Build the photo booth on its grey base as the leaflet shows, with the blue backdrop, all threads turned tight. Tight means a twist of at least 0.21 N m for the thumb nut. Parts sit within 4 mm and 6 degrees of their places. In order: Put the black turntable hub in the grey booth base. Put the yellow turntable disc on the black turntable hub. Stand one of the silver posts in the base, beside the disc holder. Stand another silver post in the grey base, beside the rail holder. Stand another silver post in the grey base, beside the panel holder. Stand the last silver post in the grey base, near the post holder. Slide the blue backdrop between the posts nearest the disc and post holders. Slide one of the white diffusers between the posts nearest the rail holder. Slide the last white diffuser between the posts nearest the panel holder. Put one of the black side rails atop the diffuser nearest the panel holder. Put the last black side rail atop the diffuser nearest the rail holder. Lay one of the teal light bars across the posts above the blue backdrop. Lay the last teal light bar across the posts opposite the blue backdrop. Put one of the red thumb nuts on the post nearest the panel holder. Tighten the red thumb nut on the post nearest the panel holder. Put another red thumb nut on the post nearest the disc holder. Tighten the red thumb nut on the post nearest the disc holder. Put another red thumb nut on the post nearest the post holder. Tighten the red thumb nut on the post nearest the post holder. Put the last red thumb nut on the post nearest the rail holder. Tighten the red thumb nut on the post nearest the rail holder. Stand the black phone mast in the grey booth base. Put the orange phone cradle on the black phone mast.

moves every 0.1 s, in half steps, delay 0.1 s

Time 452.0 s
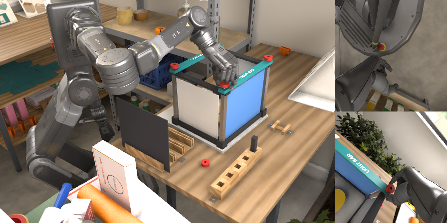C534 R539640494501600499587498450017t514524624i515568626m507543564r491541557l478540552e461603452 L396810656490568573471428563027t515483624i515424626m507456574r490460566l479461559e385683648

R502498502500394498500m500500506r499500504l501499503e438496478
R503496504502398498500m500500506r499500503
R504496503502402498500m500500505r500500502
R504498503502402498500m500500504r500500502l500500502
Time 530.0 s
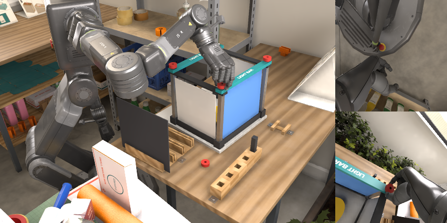C534 R537640494502600499564498423012t514528624i515564625m507545562r490543556l478541551e469607456 L396810656490568573471428563027t515483624i515424626m507456574r490460566l479461559e384684648

hold
Rt504521494i503481494
Rt500502500i500498500
Rt500499500i500501500
Rt501499500i500501500
Rt501499499i500501499
Rt501498500i500502500
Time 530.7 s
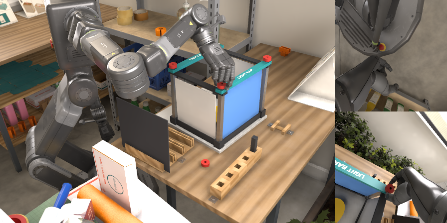C534 R537640494502600499564498423016t514525624i515567626m507545562r490543556l478541551e470608456 L396810656490568573471428563027t515483624i515424626m507456574r490460566l479461559e384684648

Rt501495500i500505500m500499504r500499502l500499502
Rt501497500i500505500m500499506r500498506l500498505
Rt500498500i500503500m500500506r500499505l500499504
Rm500500506r500499503
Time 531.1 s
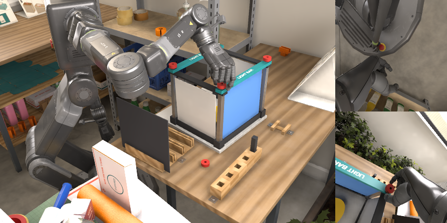C534 R537640494501600499564498423022t515521624i515572625m507544567r490541560l478540554e470608456 L396810656490568573471428563027t515483624i515424626m507456574r490460566l479461559e384684648

Rm500499505r500500502l501500502
Rt500501500m500499504r500500502
Rr500500502l500500502
Rr500500502l500500502
Rr500500502
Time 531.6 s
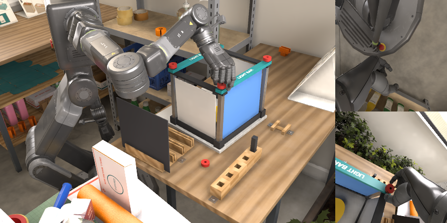C534 R537640494501600499564498423021t515522624i515572625m507544573r490541563l478540557e470608456 L396810656490568573471428563027t515483624i515424626m507456574r490460566l479461559e384684648

Rm499500501r500500502
R502500502500492500500l500500501
R502500502498482500500r500499501
R502498502498460500500
R502498502500438500500
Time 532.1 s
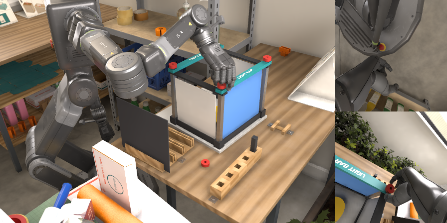C534 R537640494502600498568498427021t515522624i515572625m506543574r490541566l478540559e468607455 L396810656490568573471428563027t515483624i515424626m507456574r490460566l479461559e384684648

R500498502500422500500
R500498502500418500500
R500496502500418500500
R502498502502420500500t500501500i500498500e440476482
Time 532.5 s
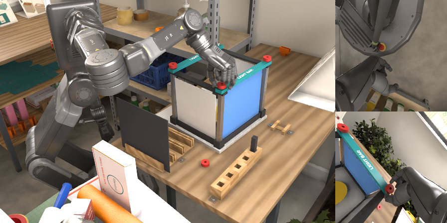C534 R537640494502600498594498466021t515522624i515572625m506543574r490540566l478540559e456601450 L396810656490568573471428563027t515483624i515424626m507456574r490460566l479461559e384684648

R502498502502430498500t500504499i500495499
R504498503502442498500t500501500i500499500
R502498502500464498500t500504499i500495499m500500499
Rt501510498i501490498m501500497r500500497l501500498
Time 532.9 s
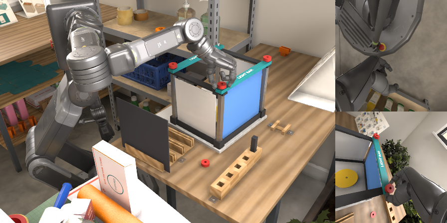C534 R537640494502600500599498514018t515524624i516570625m506543574r490540566l478540559e447597447 L396810656490568573471428563027t515483624i515424626m507456574r490460566l479461559e384684649

R502498502500496500500t501516497i501485496
Rt499498501i499504501m500500502r500500501l500500501
Ri499505501m500500502r500500502
Rt500497501i500506501m500500502
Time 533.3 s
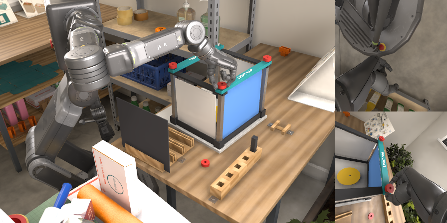C534 R537640494503600500598497521014t515525624i515567625m507543572r490540564l479540558e446597447 L396810656490568573471428563027t515483624i515424626m507456574r490460566l479461559e384684649

Rt501511498i501490498m500500499l501500500
Rt502526492i503475492m500500497r500500497l501500497
Rt504537485i506465485
R501498504i506469486m500500497r500500497
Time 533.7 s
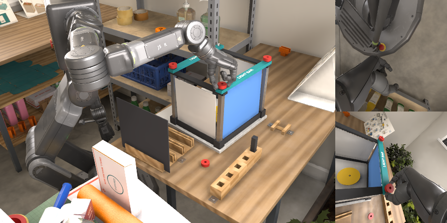C534 R537640494502600500598497521013t515527624i515566625m507543572r490540565l479539559e446597447 L396810656490568573471428563027t515483624i515424626m507456574r490460566l479461559e384684649

Ri506468486m500500497r500500497l500500498
Rm500500497l501500498
Rm500500497r500500497l501501498
Rm500500497r500500497l500501498
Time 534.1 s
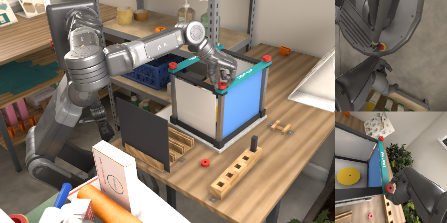C534 R537640494503600500598497521011t515528624i515565625m507543568r490540561l479540555e446597447 L396810656490568573471428563027t515483624i515424626m507456574r490460566l479461559e384684649

hold
R501498504500502500500m500500497r500501498l500500498
R501498504500512500500
R501498504500524500500m500501498l500501498
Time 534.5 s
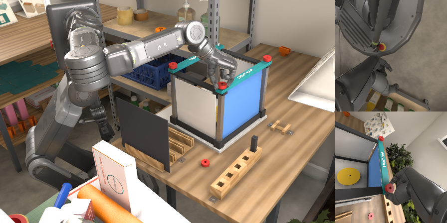C534 R537640494503600500598497520011t515528624i515565625m507543565r491540558l479541553e446597447 L396810656490568573471428563027t515483624i515424626m507456574r490460566l479461559e384684649

R501498504500534500500r499501499
R501498504500536500500
R501498504500536500500
R502498502500536500500m500501499r500501499
